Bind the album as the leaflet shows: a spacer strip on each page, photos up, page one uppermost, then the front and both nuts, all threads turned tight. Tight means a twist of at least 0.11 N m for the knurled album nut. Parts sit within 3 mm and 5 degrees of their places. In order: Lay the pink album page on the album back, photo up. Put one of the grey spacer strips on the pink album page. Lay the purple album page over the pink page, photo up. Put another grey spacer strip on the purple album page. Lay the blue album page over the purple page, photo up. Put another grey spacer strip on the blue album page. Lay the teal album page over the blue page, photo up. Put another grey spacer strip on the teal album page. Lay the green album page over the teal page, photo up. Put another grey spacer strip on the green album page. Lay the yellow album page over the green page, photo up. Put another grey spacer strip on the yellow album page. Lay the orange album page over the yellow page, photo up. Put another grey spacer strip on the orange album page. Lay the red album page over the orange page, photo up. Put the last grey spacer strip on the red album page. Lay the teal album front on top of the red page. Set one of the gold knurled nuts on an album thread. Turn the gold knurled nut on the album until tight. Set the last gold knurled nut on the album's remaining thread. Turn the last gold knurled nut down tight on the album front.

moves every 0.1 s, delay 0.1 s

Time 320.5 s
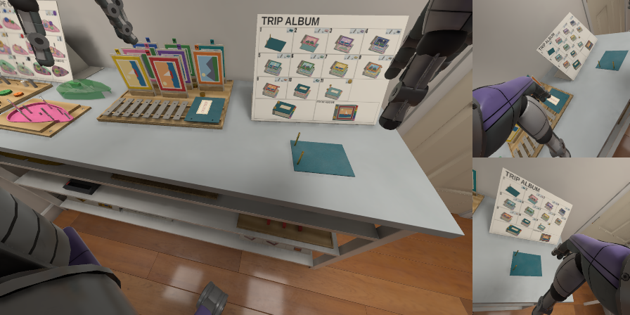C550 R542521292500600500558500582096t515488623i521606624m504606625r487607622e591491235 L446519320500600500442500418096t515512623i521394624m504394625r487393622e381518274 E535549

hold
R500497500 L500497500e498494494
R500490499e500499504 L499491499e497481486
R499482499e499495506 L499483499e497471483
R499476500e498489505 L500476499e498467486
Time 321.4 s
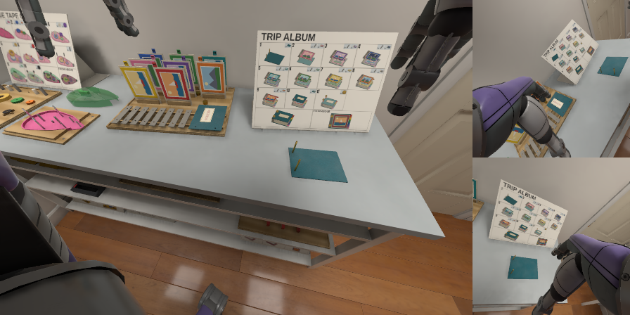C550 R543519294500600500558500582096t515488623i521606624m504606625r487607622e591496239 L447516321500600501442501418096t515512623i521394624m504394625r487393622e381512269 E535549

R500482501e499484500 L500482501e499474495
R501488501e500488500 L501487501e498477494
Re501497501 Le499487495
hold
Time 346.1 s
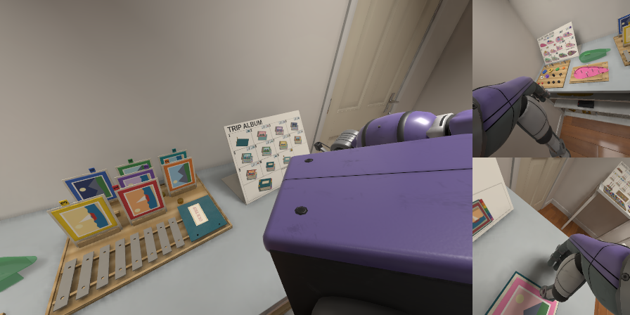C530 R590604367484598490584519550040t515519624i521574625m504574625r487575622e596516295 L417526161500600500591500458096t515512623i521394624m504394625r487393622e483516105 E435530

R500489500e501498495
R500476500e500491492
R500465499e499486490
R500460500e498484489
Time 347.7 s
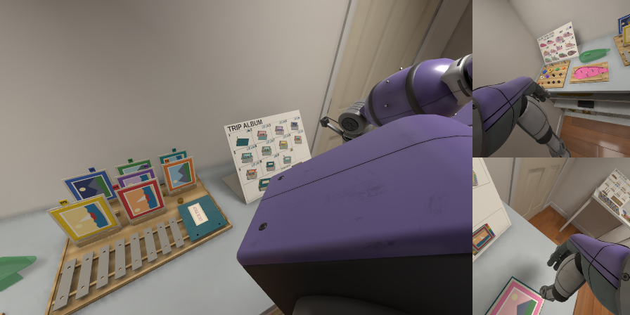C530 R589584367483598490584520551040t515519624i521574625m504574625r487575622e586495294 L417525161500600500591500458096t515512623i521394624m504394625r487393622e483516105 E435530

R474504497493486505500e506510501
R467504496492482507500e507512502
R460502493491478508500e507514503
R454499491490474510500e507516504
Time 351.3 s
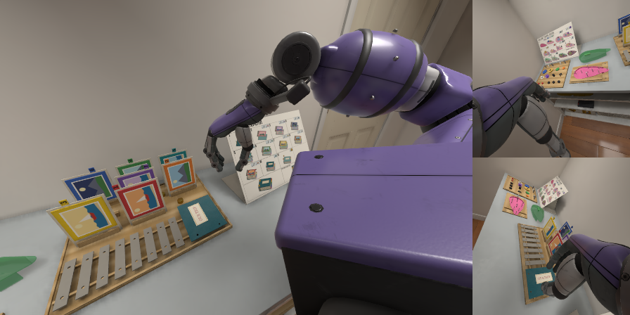C530 R492549324500600499401501515025t515527624i521567625m504568625r487569622e589518310 L417525161500600500591500458096t515512623i521394624m504394625r487393622e483516105 E435530

R451516496500524501500t500497501e454485543
R456514497500522501500e445512553
R469509498500516501500e454525544
R482505500501508502500e472520524
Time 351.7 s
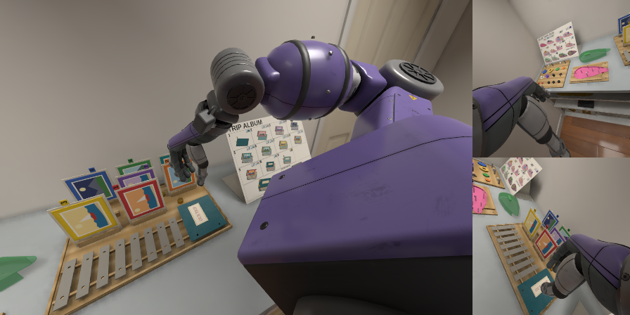C530 R472556323501600499412501548029t515525625i521569626m504569626r487569622e569514329 L417525161500600500591500458096t515512623i521394624m504394625r487393622e483516105 E435530

R489503498501504501500e478519517
R490503497501503500500e474528519
R491504500500505500500e473536518
R492505502499506501500e476539514
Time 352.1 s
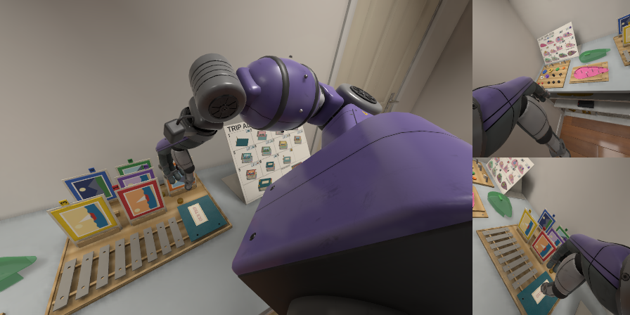C530 R467557322500600500416500554029t515525625i521569626m504569626r487569622e557524339 L417525161500600500591500458096t515512623i521394624m504394625r487393622e483516105 E435530

R492504500499505501500e468540512
R490503498501503499500e470523510
R488503498501503499500e476510507
R489503499501504500500e478507504
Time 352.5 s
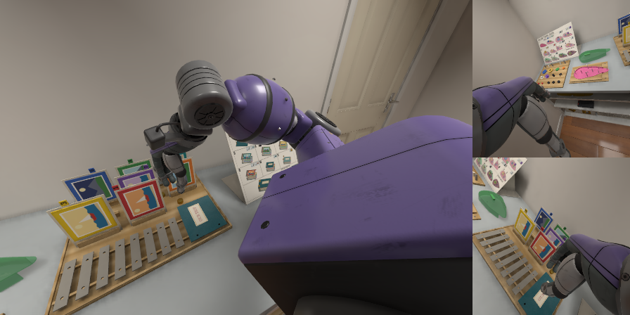C530 R463559322499600500420500560029t515525625i521569626m504569626r487569622e545539344 L417526161500600500591500458096t515512623i521394624m504394625r487393622e483517105 E435530

R491504498500504500500e479509503
R490503498500504500500e480508503
R477508496500505500500e463515503
R457515491500506500500e441518501
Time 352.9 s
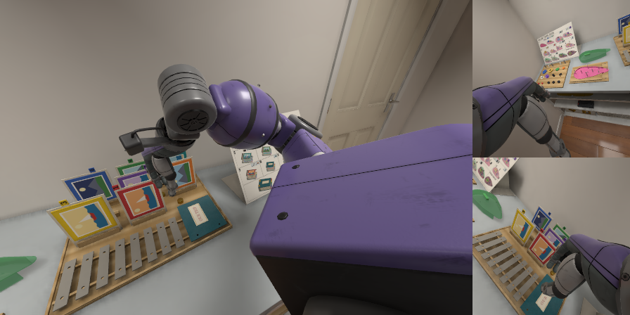C530 R458561322499600500424499565029t515525625i521569626m504569626r487569622e536542346 L417525161500600500591500458096t515512623i521394624m504394625r487393622e483517105 E435530

R443521485500502499500e437512497 Le503498501
R440522481501495500500e444510493
R444522479501486501500
R447522476500478501500
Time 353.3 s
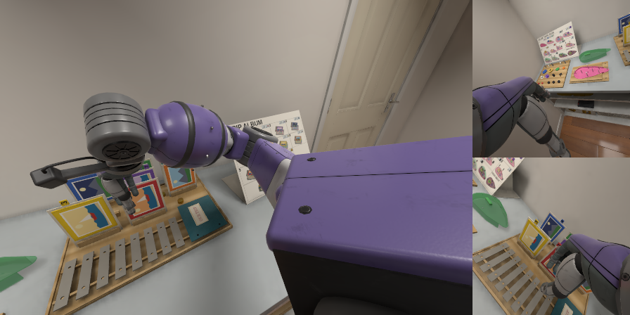C530 R435569315500600500423500563029t515525625i521569626m504569626r487569622e511548344 L417526161500600500591500458096t515512623i521394624m504394625r487393622e484516105 E435530

R448522474500472502500
R450521473500468502500
R455522475500467502500
R461523478499468502500
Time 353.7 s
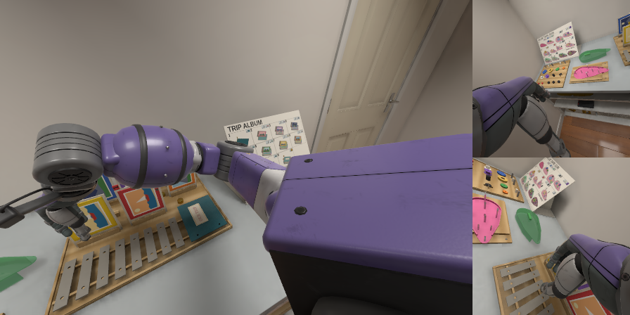C530 R412578303500600500403500526029t515525625i521569626m504569626r487569622e496554339 L417525161500600500591500458096t515512623i521394624m504394625r487393622e484516105 E435530

R469527483499467502500
R477530487499467502500
R484531492499468502500
R491531496499471502500
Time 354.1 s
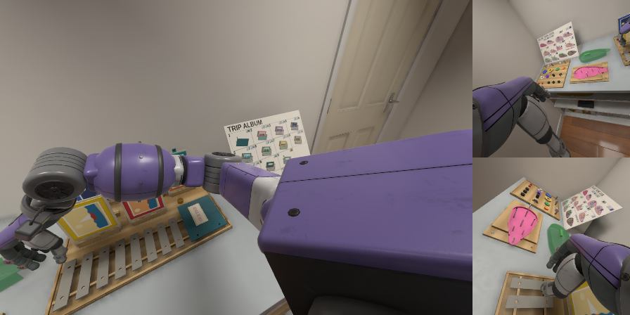C530 R400590296499600499402499478029t515525625i521569626m504569626r487569622e490559334 L417525161500600500591500458096t515512623i521394624m504394625r487393622e484516105 E435530

R496527499500477502500
R499518500500485502500
R500510500499491501500
hold
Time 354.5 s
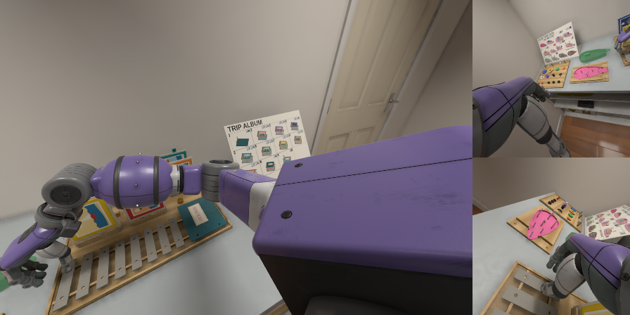C530 R398600295498600498414497449029t515525625i521569626m504569626r487569622e489564332 L417525161500600500591500458096t515512623i521394624m504394625r487393622e484516105 E435530

hold
R500501500
R501509500
R501517499501500500500
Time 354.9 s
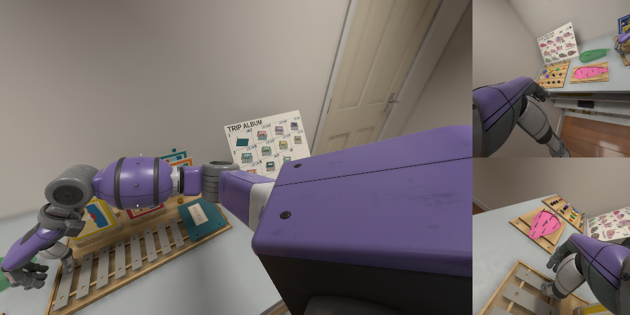C530 R398601295498600498415497448029t515525625i521569626m504569626r487569622e489564332 L417525161500600500591500458096t515512623i521394624m504394625r487393622e484516105 E435530

R501519499
R500516499500499500500
R498510499
R497506498
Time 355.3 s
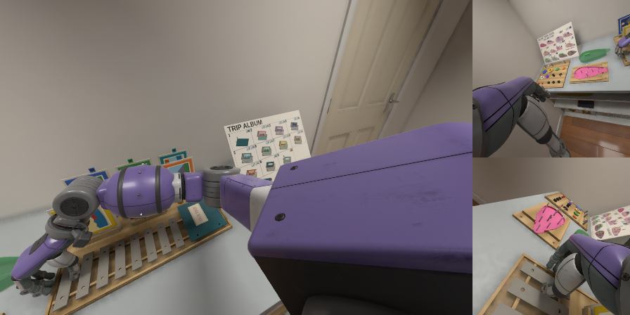C530 R398609295498600498415497447029t515525625i521569626m504569626r487569622e490567331 L417525161500600500591500458096t515512623i521394624m504394625r487393622e484516105 E435530

R497504498
R497503498t500504500i500495500m500497500r500497500
R498503498t500506500i500493500m500496501r500494500
R499502499t500506500i500493500m500497501
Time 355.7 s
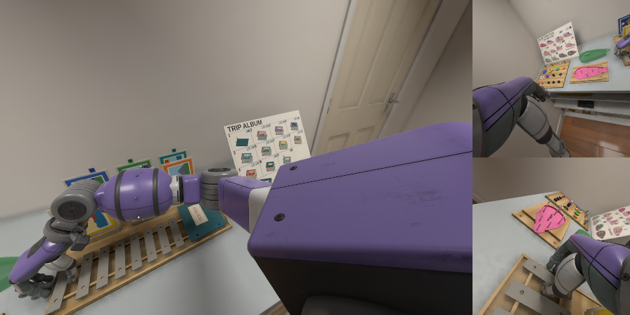C530 R397610294497600498415497447024t515527625i521566626m504565624r487567622e488568330 L417525161500600500591500458096t515512623i521394624m504394625r487393622e483516105 E435530

Rt500505500i500493500m500497501r500494500
Rt500500499i500498499m500496500r500494500
Rt500504499i500495499m499500500r500494500
Rt501509498i500494498m500500499
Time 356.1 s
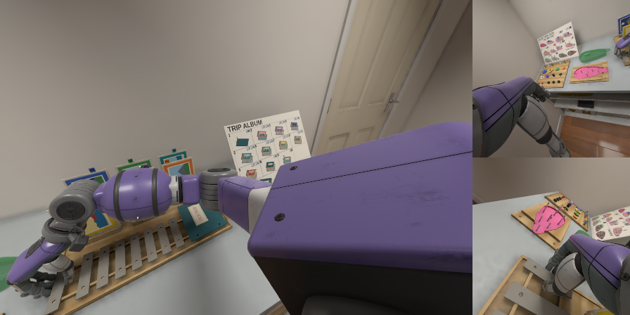C530 R397609294497600498415497447020t515528625i521562626m504562625r487560622e488568329 L417526161500600500591500458096t515512623i521394624m504394625r487393622e484516105 E435530

Rt501511498r500499499
Rr500498499
Rt500509498i500494498m500499500
Rr500499500
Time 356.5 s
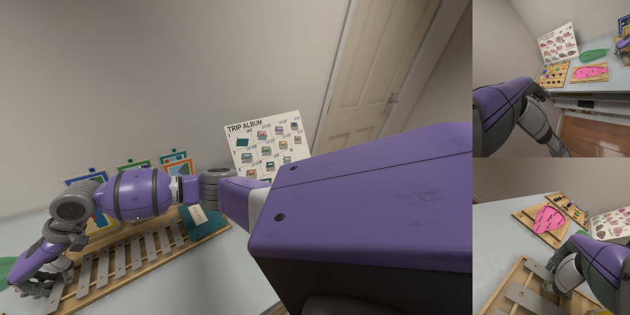C530 R397610294497600498415497447019t515529625i521562626m504563624r487559622e488568329 L417525161500600500591500458096t515512623i521394624m504394625r487393622e484516105 E435530

hold
hold
hold
hold
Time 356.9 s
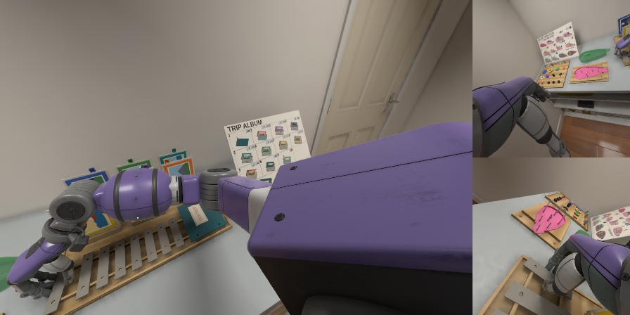C530 R397610294497600498415497447018t515529625i521562626m504562625r487559622e488568329 L417525161500600500591500458096t515512623i521394624m504394625r487393622e484516105 E435530

hold
hold
R500490501
R503477502
R515469506r501498499
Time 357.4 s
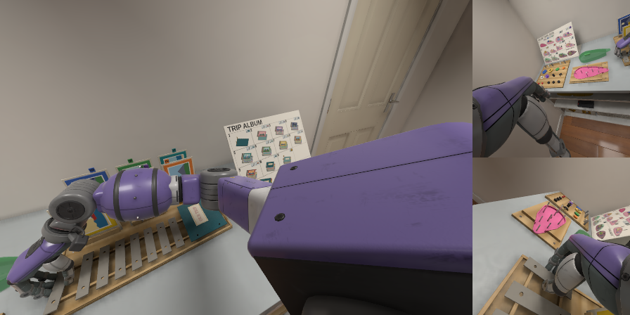C530 R397608294498600498415497447018t515529625i522562626m504563625r487559622e488568330 L417525161500600500591500458096t515512623i521394624m504394625r487393622e484516105 E435530

R531469510500501500500
R548480515
R559492519e558488525
R564497521499500500500
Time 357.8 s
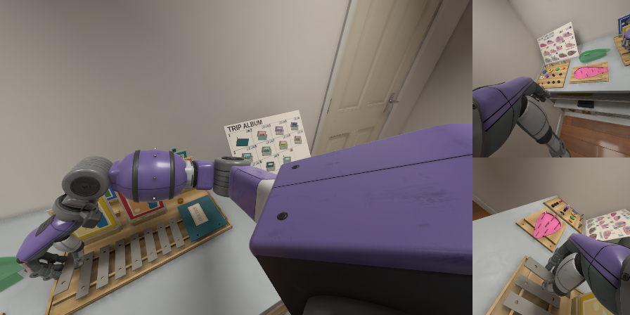C530 R409597298497600499415497448018t515529625i522562626m504563625r488558622e499563337 L417526161500600500591500458096t515512623i521394624m504394625r487393622e484516105 E435530

R565497521t502509498r499500500
R564497520
R564498520
R564498520
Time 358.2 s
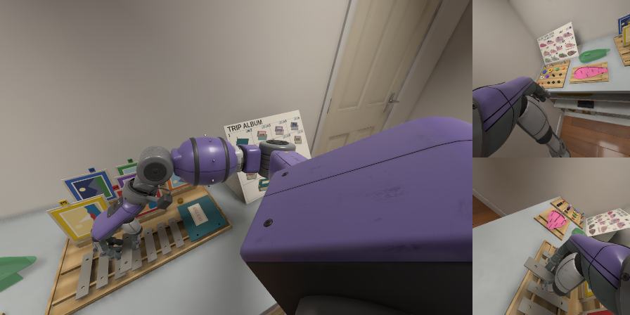C530 R437595307496600498414496448018t515529625i522562626m504563625r487558622e529554344 L417525161500600500591500458096t515512623i521394624m504394625r487393622e484516105 E435530

R565497521
R564497520e560437478
R564497521e553440470
R563496521e547452464
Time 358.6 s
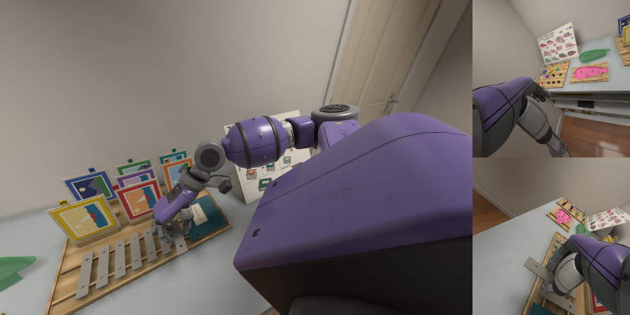C530 R465593316497600498415496448018t515529625i522562626m504563625r487558622e557529339 L417525161500600500591500458096t515512623i521394624m504394625r487393622e483516105 E435530

R564496522e545465460
R565498521e542479458
R565497521500501500500
R564497521
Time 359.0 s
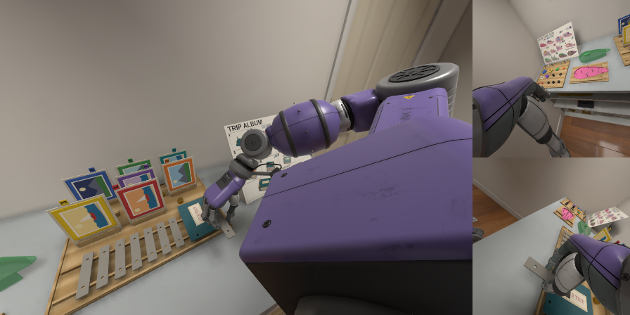C530 R493592325496600498414496448018t515529625i522562626m504563625r487558622e577514322 L417525161500600500591500458096t515512623i521394624m504394625r487393622e483516105 E435530

R565497522
R565498522
R566498522
R566497521
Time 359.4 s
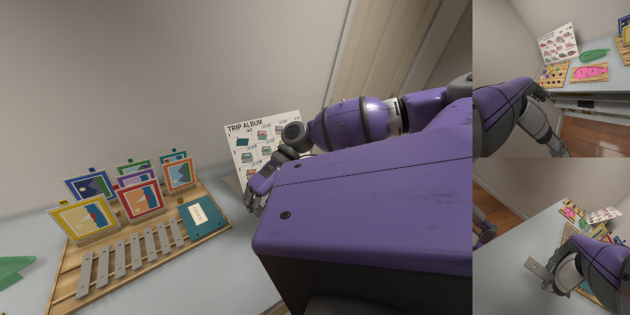C530 R520591334496600498414495449018t515529625i522562626m504563625r487558622e590512306 L417525161500600500591500458096t515512623i521394624m504394625r487393622e483516105 E435530

R564498521
R561504520
R553511517
R533518511
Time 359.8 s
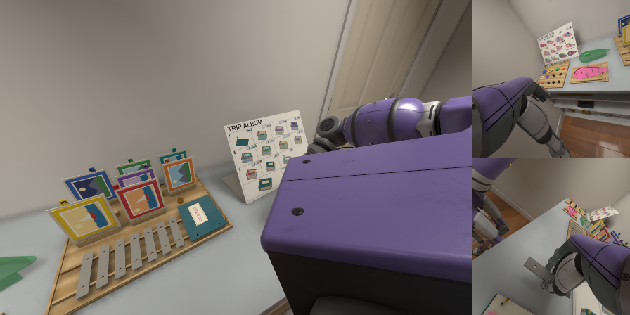C530 R548590343495600498414495449018t515529625i522562626m504563625r487558622e595515298 L417525161500600500591500458096t515512623i521394624m504394625r487393622e483516105 E435530

R514521506i499494498m500498499r501499500
R504515502
hold
hold
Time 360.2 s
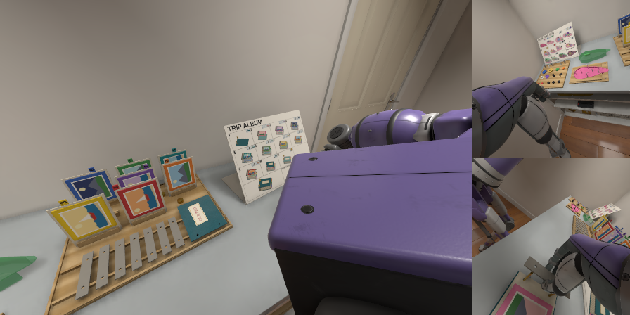C530 R556598346496600498414495449018t515529625i521562626m504562625r488558622e595519299 L417525161500600500591500458096t515512623i521394624m504394625r487393622e484516105 E435530

hold
R500501501502499500500e500497499
R500503502505497500500e501498498
R500504501506496501500
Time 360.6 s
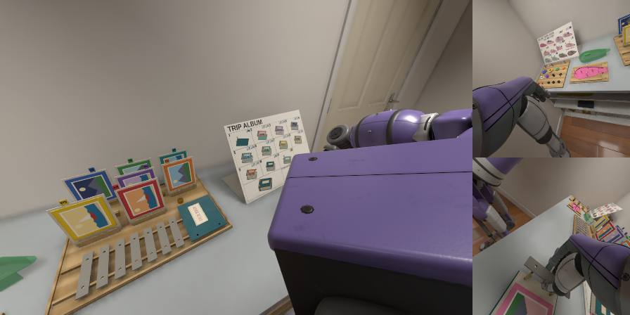C530 R556598346496600499414497448018t515529625i521562626m504562624r488558622e595519300 L417525161500600500591500458096t515512623i521394624m504394625r487393622e483516105 E435530

R500503501
R500503500
R500503500
R500504500
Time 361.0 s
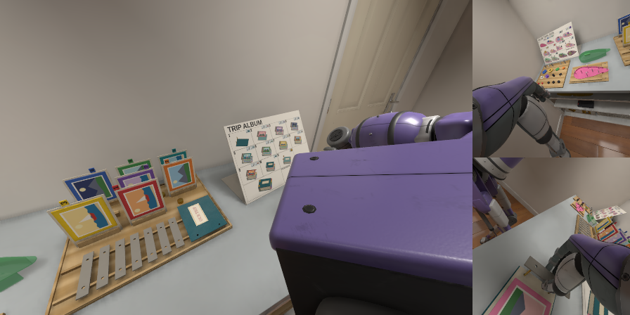C530 R556600346495600504416499445018t515529625i521562626m504562624r488558622e595520299 L417526161500600500591500458096t515512623i521394624m504394625r487393622e484516105 E435530

R500504500
R500504500t500505499i500496500
Rt500501500i500499500m500499500
Rt500499500i500501500m500501500r500501500
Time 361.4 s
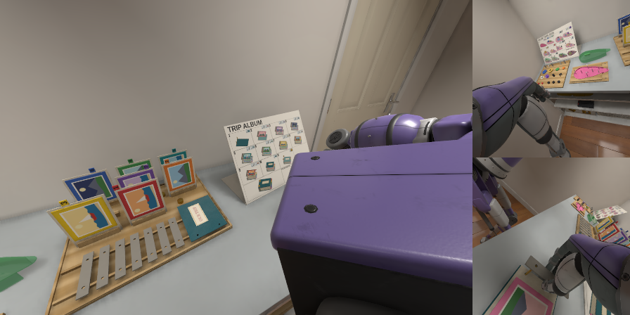C530 R556601346495600504416499445018t515529625i521563626m504562624r488558622e595521299 L417526161500600500591500458096t515512623i521394624m504394625r487393622e484516105 E435530

Rt500498500i500502499m500502500r500502500
Rt501498500i500502500m500503500r500503500
Rt501497500i500503500m500503500r500504500
Rt500497500i500505500m500504501r500508500
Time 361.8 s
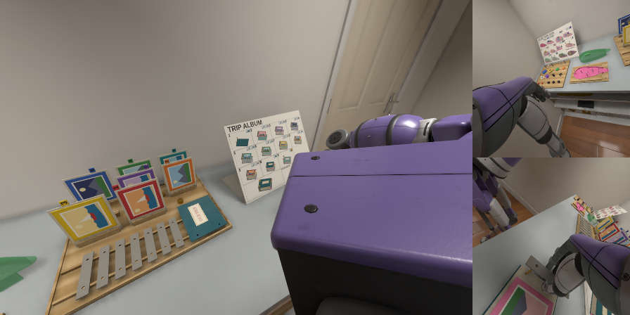C530 R556602346496600504416499445022t515527625i521564626m504564624r488559622e595521299 L417526161500600500591500458096t515512623i521394624m504394625r487393622e484516105 E435530

Ri500503500r500508500
Rt500500499
hold
hold
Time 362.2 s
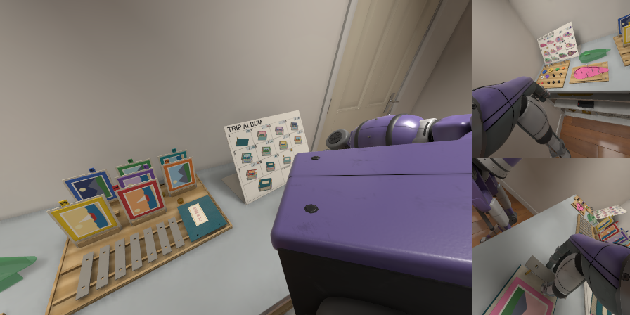C530 R556602346496600504416499445029t515525625i521568626m504568625r488568622e595521299 L417526161500600500591500458096t515512623i521394624m504394625r487393622e484516105 E435530

Ri500500499
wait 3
R500492500499501499500t500503500i500496500m500495500r500495500
R500486500499502498500t500504500
R501489499497503497500i500496500m500495500r500495500
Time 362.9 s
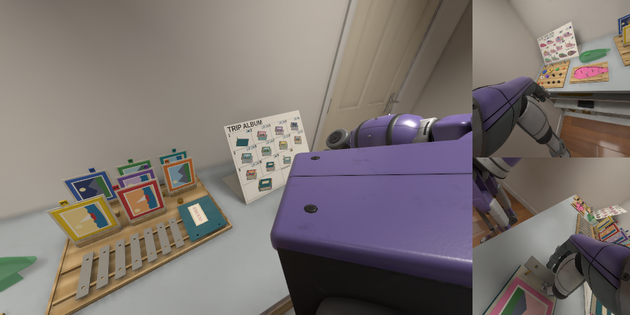C530 R556600346496600504416499446026t515526624i521568625m504567625r488568622e595520299 L417526161500600500591500458096t515512623i521394624m504394625r487393622e483516105 E435530

R501496498496504497500t500503500i500496500m500495500r500495500
Rt500503500i500496500m500495500r500495500
R500501500499501499500i500496500m500495500r500495500
Rt499503500i500496500m500495500r500495500
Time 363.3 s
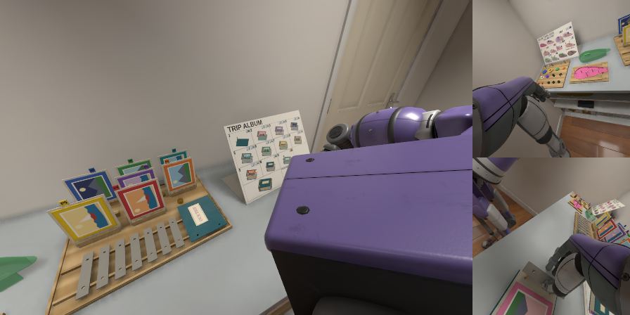C530 R557597346500600500414500450016t516530624i521562625m504560625r488561622e595518299 L417526161500600500591500458096t515512623i521394624m504394625r487393622e484516105 E435530

Rt499503500i500496500m500495500r500495500
Rt500504500i500496500m500494499r500495500
Rt500504500i500496500r500495500
Rt500504500i500496500m500497500
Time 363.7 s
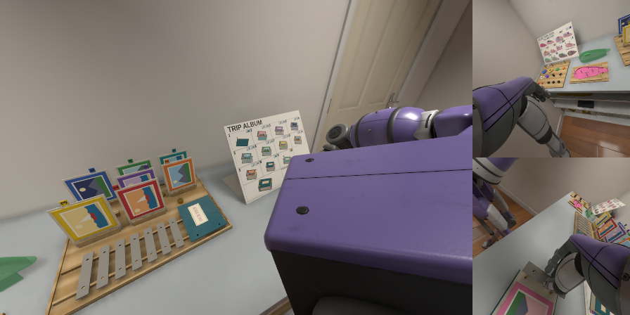C530 R557598346500600500413500450007t515534624i521557625m504554625r488554622e595518299 L417526161500600500591500458096t515512623i521394624m504394625r487393622e484516105 E435530

Rt500504500i500495500
Rt500504500i500496500
Rt500504500i500497500
Rt500504500
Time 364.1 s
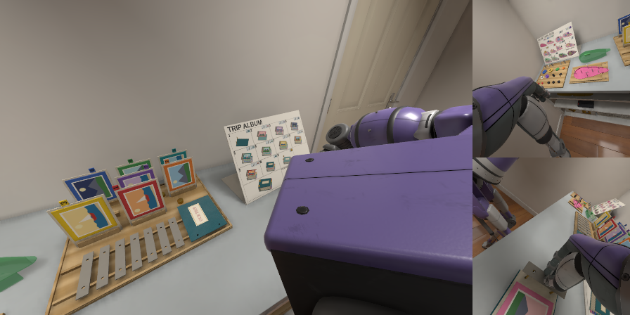C530 R557598346500600500413500450000t515539624i521552626m504551625r488551622e595518299 L417526161500600500591500458096t515512623i521394624m504394625r487393622e484516105 E435530

R500503499t500502499i500498499m500499499
R500505499t501506498i499495498m500498499
R500506500t501510496i499493497m501497498
R500506500t500504499i499497499m500499500
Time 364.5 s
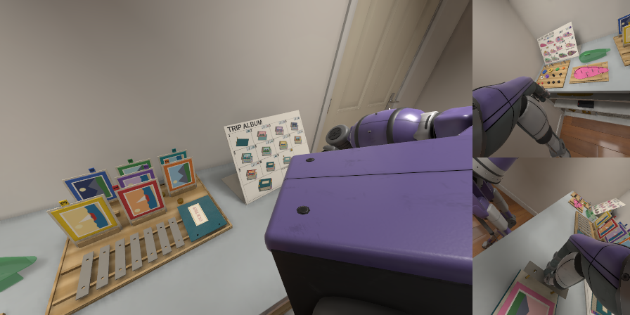C530 R557599346500600500413500450000t515541624i521551625m504550625r488551622e595518299 L417526161500600500591500458096t515512623i521394624m504394625r487393622e484516105 E435530

R500504500i500497499
R500502500t501504499i500496499
Rt502509497i500494498m500498499
R500501499t502511496i499493497
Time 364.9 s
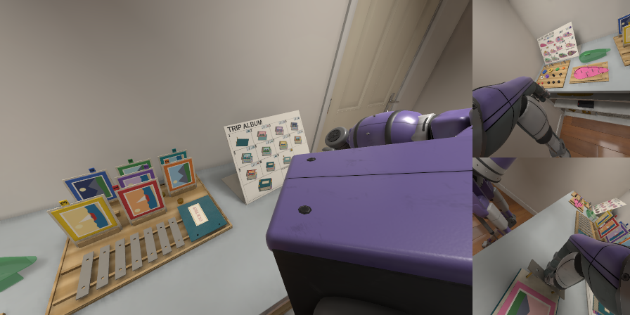C530 R557600346500600500413500450000t514541624i521550625m504549625r488551622e595519300 L417526161500600500591500458096t515512623i521394624m504394625r487393622e484516105 E435530

hold
R500501498
hold
hold
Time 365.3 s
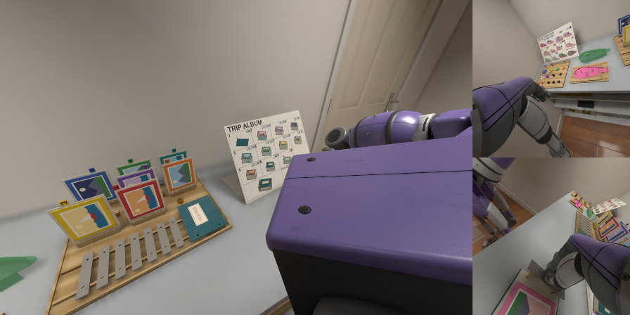C530 R556600345500600500413500450000t514542624i521550625m504549625r488551622e595519300 L417526161500600500591500458096t515512623i521394624m504394625r487393622e484516105 E435530

hold
R501502500
R501504500
R502505501500499500500
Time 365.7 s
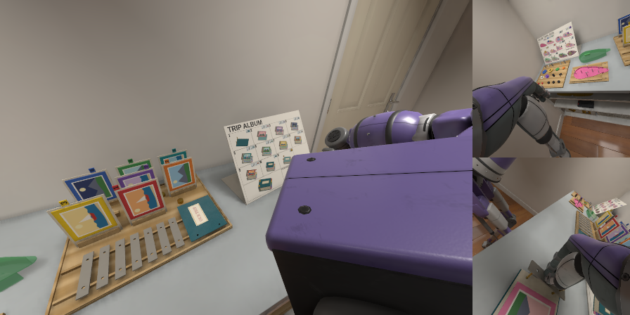C530 R556600345500600500413500450000t514542623i521550625m504549625r488551622e595519300 L417526161500600500591500458096t515512623i521394624m504394625r487393622e484516105 E435530

R502503501
Rt502509497
R502501500
R502501501
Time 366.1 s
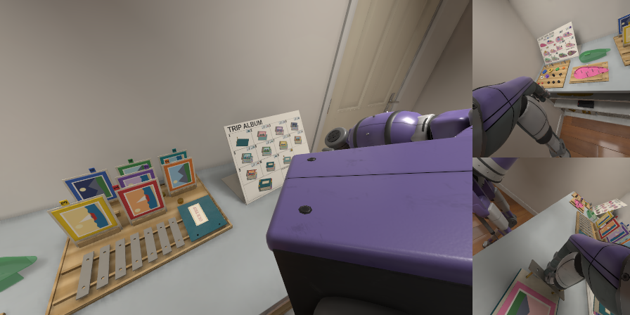C530 R557600346500600500414500449000t514543623i521551625m504549625r488551622e595519300 L417526161500600500591500458096t515512623i521394624m504394625r487393622e484516105 E435530

hold
R501501501
hold
R501501501
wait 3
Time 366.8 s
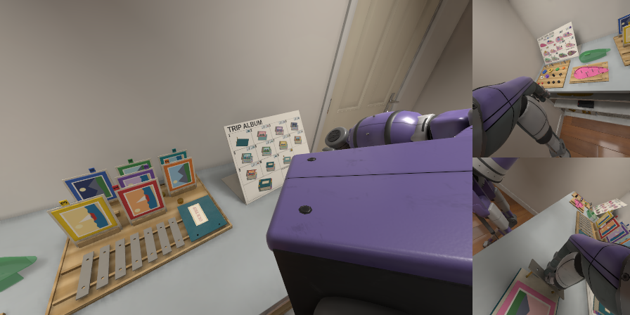C530 R557600346500600500414500449000t514543623i521551625m504549625r488551622e595519300 L417526161500600500591500458096t515512623i521394624m504394625r487393622e484516105 E435530

R501503500
R501505500501500500500
hold
R502503500
R502502500
R501501499
